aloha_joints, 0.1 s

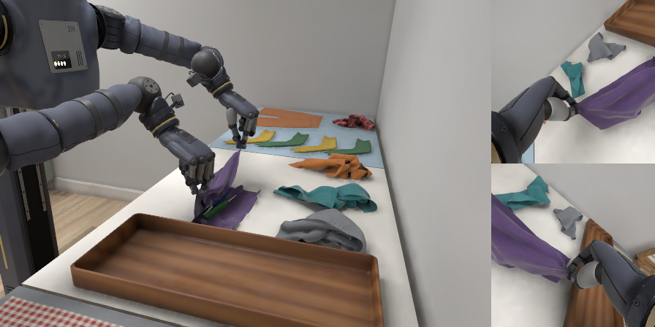R joints 53 36 -72 119 23 -91 76, 500 -99 85, 4 0 -100, 100 -6 4, 0, tips 16 40 123, 17 54 124, 7 45 63, -10 43 56, -22 42 51. L joints 68 43 -79 118 37 -79 71, 528 123 128, 4 0 -100, -100 7 -4, 0, tips 15 -40 126, 16 -52 126, 6 -45 63, -10 -43 56, -22 -42 51. Torso joints 658. Base. Camera 781 -744 401, -25 91 -34, 96 28 4
[1.187, 0.751, -1.386, 2.056, 0.646, -1.387, 1.239, 0.00, 0.015, -0.040, 0.126, 0.016, -0.052, 0.126, 0.006, -0.045, 0.063, -0.010, -0.043, 0.056, -0.022, -0.042, 0.051, 0.918, 0.620, -1.248, 2.076, 0.402, -1.587, 1.328, 0.00, 0.016, 0.040, 0.123, 0.017, 0.054, 0.124, 0.007, 0.045, 0.063, -0.010, 0.043, 0.056, -0.022, 0.042, 0.051, 0.658, 0.000, 0.000, 0.000]

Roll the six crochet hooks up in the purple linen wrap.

[1.175, 0.765, -1.387, 2.102, 0.631, -1.408, 1.262, 0.00, 0.017, -0.061, 0.118, 0.020, -0.032, 0.118, 0.006, -0.045, 0.063, -0.010, -0.042, 0.056, -0.021, -0.042, 0.051, 0.904, 0.626, -1.252, 2.108, 0.388, -1.605, 1.343, 0.00, 0.017, 0.053, 0.118, 0.019, 0.042, 0.119, 0.007, 0.045, 0.063, -0.010, 0.044, 0.055, -0.021, 0.042, 0.051, 0.658, 0.000, 0.000, 0.000]
